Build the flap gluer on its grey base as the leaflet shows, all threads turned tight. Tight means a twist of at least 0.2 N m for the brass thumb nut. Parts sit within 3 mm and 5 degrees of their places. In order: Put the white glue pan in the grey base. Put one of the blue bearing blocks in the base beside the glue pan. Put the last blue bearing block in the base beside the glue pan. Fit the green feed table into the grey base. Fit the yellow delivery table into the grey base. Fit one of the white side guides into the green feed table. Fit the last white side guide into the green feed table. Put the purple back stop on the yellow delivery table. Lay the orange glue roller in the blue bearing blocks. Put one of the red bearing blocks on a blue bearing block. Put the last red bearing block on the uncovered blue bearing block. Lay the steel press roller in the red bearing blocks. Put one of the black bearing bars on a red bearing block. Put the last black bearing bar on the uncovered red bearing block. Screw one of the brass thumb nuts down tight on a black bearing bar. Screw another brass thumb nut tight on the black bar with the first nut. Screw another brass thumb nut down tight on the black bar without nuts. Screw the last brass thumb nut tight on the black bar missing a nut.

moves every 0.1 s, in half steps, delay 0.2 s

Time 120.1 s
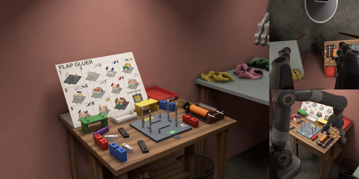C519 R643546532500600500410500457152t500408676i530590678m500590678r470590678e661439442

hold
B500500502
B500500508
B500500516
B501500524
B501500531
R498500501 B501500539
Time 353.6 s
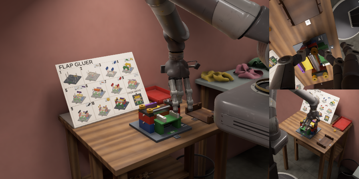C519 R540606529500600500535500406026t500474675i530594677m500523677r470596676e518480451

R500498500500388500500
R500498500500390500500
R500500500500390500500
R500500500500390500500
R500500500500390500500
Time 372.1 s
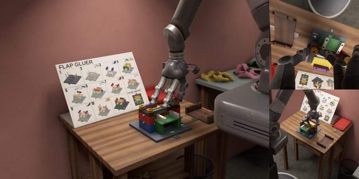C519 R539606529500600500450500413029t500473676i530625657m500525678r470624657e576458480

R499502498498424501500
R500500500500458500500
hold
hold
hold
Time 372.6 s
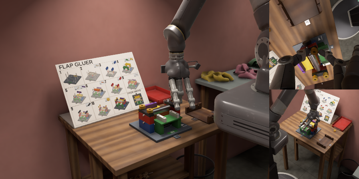C519 R540606529500600500515500401029t500473676i530625657m500525678r470624657e580459483

R500500500500506500500t500504500m500496500
R500500500500512500500t500505500
R500500500500520500500t500505500m500495500
R500500500500532500500t500502500m500500501
R500500500500552500500t500505498i500498502m500492497r500498502
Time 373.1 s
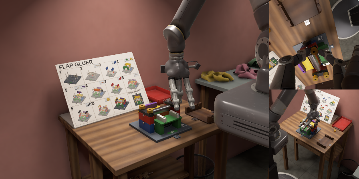C519 R539606529500600500509500400024t500476676i530625657m500523678r470624657e579459482

R500500500500570500500t500510496i500494505m500483493r500493506
R502500499500590500500t500515494i500493506m500477490r500493506
R502500499500606500500i500492506r500492506
R500500500499614498500t500514495i500492506m500479492r500492506
R500500500499614498500i500492506r500492506
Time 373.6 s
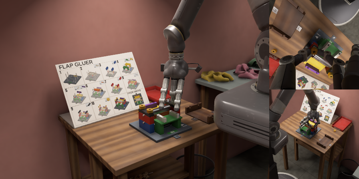C519 R539606529500600500445500416018t500478675i530619662m500520677r470618662e573458479

R499500498500612500500i500492505r500492505e461498478
R501498497500614500500i500492505r500492505
R499500498500614500500i500492505r500492505
R499500498500614500500i500492505r500492505
R499500498500612500500
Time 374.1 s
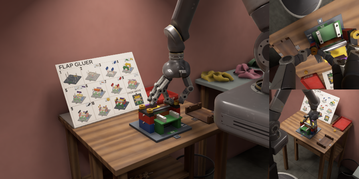C519 R540606529500600500401500512018t500478675i530606670m500519677r470606671e563458474

R499500498500612500500
R499500498499614498500
R497500499499614498500
R497500499500612500500
R497500499500612500500e454512475
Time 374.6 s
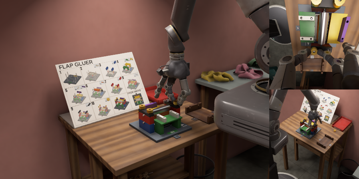C519 R540606529500600500466500594018t500478675i530600675m500519677r470599675e553460469

R497500499500614500500
R496500500502614499500
R497500499500612500500
R498500501500612500500
R496500502500614500500
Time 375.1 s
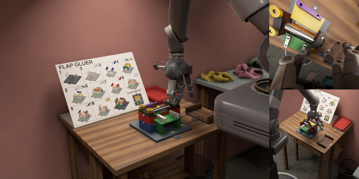C519 R540606529500600500569500573018t500478675i530600675m500520677r470599675e540464462

R498500501500614500500
R499500503500614500500
R499500503500614500500
R501500502500612500500
R501500502500614500500e443552472
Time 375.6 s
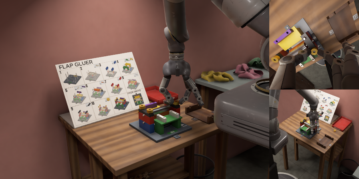C519 R540606529500600500596500471018t500478675i530600675m500520677r470599675e527472455

R501500502499614498500
R501500502499614498500
R501502502500614500500
R500502500500612500500
R500502500500598500500
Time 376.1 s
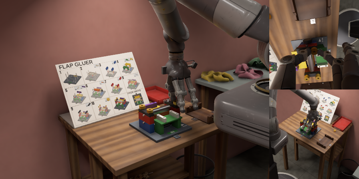C519 R540606529500600500517500402018t500479675i530600675m500520678r470599675e513487448

R500502500500578500500
R500502500500544500500
hold
hold
R507502496t500510497m500484494
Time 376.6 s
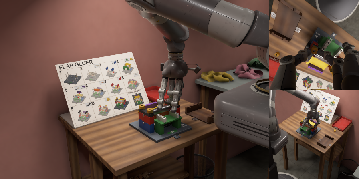C519 R539606530500600501451500413018t500479675i530600675m500520677r470599675e507496445

R507500496497494499500t500503499m500494498
R507500496497478499500t500499500m500501500
R505500497500456500500t500498500m500502500
R505500497500426500500t500497500m500503500
R505500497499402498500
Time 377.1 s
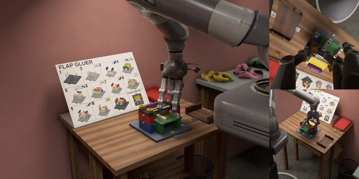C519 R539606529500600500461500408022t500477676i530600675m500522678r470599675e509493446

R503500501500392500500
R500500500500388500500t500498500i500511493m500501500r500511493
R499500498500390500500i500514491m500501500r500514491
R499500498500392500500i500515490r500515490
R500502500500390500500t500499500i500513490r500514490
